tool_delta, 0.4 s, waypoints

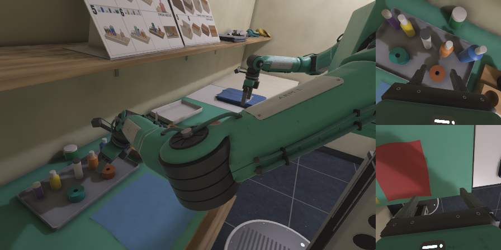R 369 384 1067, 0 100 0, 50 0 87, 110. L -239 485 561, -48 87 12, 26 1 96, 63. Base. Camera 546, 5 48 88, 99 -10 0

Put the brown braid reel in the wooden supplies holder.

R500500500 L478502534500501499500 B500500500
